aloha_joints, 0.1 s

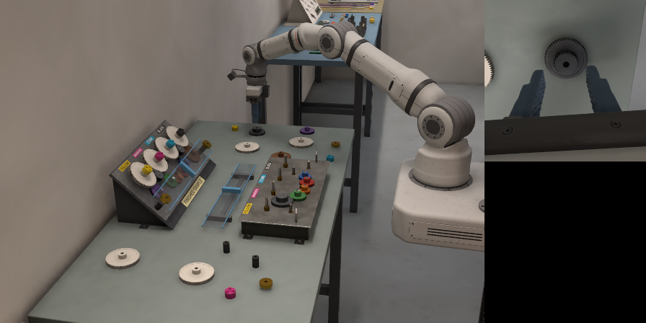R joints 32 62 50 0 68 -35, 679 -385 62, 0 0 -100, 5 -100 0, 44. Torso joints 503. Base. Camera 105 1619 823, 28 -87 -41, -96 -29 -3
[0.558, 1.081, 0.872, 0.005, 1.190, -0.615, 0.40, 0.503, 0.000, 0.000, 0.000]

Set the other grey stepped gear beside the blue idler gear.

[0.557, 1.092, 0.866, -0.001, 1.183, -0.609, 0.40, 0.503, 0.000, 0.000, 0.000]
